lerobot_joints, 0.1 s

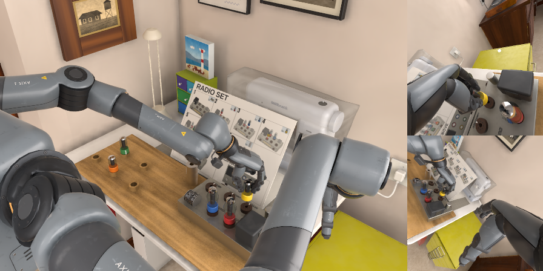R joints -46 81 50 117 98 -60 -10, 437 -499 330, 0 0 -100, 96 29 0, 96, tips 17 -13 122, 29 106 123, 6 107 125, -18 107 121. L joints 86 4 -96 63 67 -36 43, 583 -252 155, 0 0 -100, -65 76 0, 17, tips 17 -28 123, 25 -62 125, 6 -62 124, -14 -43 56. Torso joints 719. Camera -138 -598 874, 68 47 -56, 56 -83 -1
{"right_j1.pos": -45.5, "right_j2.pos": 81.3, "right_j3.pos": 49.9, "right_j4.pos": 116.6, "right_j5.pos": 97.7, "right_j6.pos": -60.2, "right_j7.pos": -9.9, "right_grip.pos": 100, "right_thumb_x.pos": 16.8, "right_thumb_y.pos": -12.7, "right_thumb_z.pos": 121.9, "right_index_x.pos": 29.1, "right_index_y.pos": 106.0, "right_index_z.pos": 123.5, "right_middle_x.pos": 5.6, "right_middle_y.pos": 107.0, "right_middle_z.pos": 124.6, "right_ring_x.pos": -18.0, "right_ring_y.pos": 106.8, "right_ring_z.pos": 121.1, "left_j1.pos": 85.8, "left_j2.pos": 3.6, "left_j3.pos": -95.6, "left_j4.pos": 62.6, "left_j5.pos": 66.7, "left_j6.pos": -36.0, "left_j7.pos": 42.8, "left_grip.pos": 18, "left_thumb_x.pos": 16.9, "left_thumb_y.pos": -28.3, "left_thumb_z.pos": 123.4, "left_index_x.pos": 24.8, "left_index_y.pos": -61.7, "left_index_z.pos": 124.7, "left_middle_x.pos": 5.6, "left_middle_y.pos": -62.5, "left_middle_z.pos": 124.4, "left_ring_x.pos": -13.6, "left_ring_y.pos": -42.9, "left_ring_z.pos": 56.0, "t1.pos": 719.2}

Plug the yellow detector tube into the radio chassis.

{"right_j1.pos": -45.5, "right_j2.pos": 81.2, "right_j3.pos": 49.9, "right_j4.pos": 116.5, "right_j5.pos": 97.7, "right_j6.pos": -60.3, "right_j7.pos": -9.9, "right_grip.pos": 100, "right_thumb_x.pos": 16.8, "right_thumb_y.pos": -12.7, "right_thumb_z.pos": 121.9, "right_index_x.pos": 29.1, "right_index_y.pos": 105.9, "right_index_z.pos": 123.5, "right_middle_x.pos": 5.6, "right_middle_y.pos": 107.0, "right_middle_z.pos": 124.6, "right_ring_x.pos": -18.0, "right_ring_y.pos": 106.8, "right_ring_z.pos": 121.1, "left_j1.pos": 85.3, "left_j2.pos": 3.3, "left_j3.pos": -95.9, "left_j4.pos": 62.1, "left_j5.pos": 66.1, "left_j6.pos": -35.6, "left_j7.pos": 43.3, "left_grip.pos": 3, "left_thumb_x.pos": 20.9, "left_thumb_y.pos": -50.3, "left_thumb_z.pos": 116.4, "left_index_x.pos": 23.8, "left_index_y.pos": -49.7, "left_index_z.pos": 120.7, "left_middle_x.pos": 5.6, "left_middle_y.pos": -51.5, "left_middle_z.pos": 119.4, "left_ring_x.pos": -13.4, "left_ring_y.pos": -42.5, "left_ring_z.pos": 56.4, "t1.pos": 719.2}
